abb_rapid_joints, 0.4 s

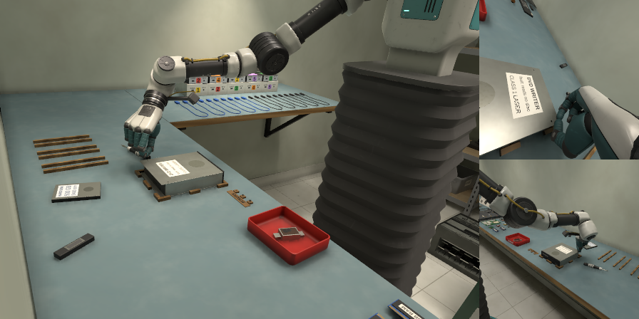R joints 32 30 48 67 -59 -70, 556 -422 848, 16 5 -98, 80 58 17, 0, tips 18 39 106, 20 53 108, 6 44 68, -9 40 60, -20 38 54. Torso joints 456. Base. Camera 982 329 1226, -67 -63 -40, -71 69 9
MoveAbsJ [32.5,29.9,47.7,66.8,-59.3,-70.1], vmax, fine, tool0;
g_MoveTo 0.0;
Set_thumb [18.4,38.6,106.2];
Set_index [19.6,53.1,108.0];
Set_middle [6.5,43.5,68.0];
Set_ring [-9.5,39.8,60.1];
Set_little [-20.1,38.4,54.4];
Set_torso [456.4];
Set_base [0.0,0.0,0.0];

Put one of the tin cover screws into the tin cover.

MoveAbsJ [31.7,29.9,48.8,66.7,-59.2,-69.5], vmax, fine, tool0;
Set_thumb [18.5,41.4,104.7];
Set_index [19.3,50.9,106.4];
Set_middle [6.4,43.5,68.7];
Set_ring [-9.8,40.4,60.8];
Set_little [-19.5,38.6,54.2];
Set_base [0.0,-0.2,0.0];
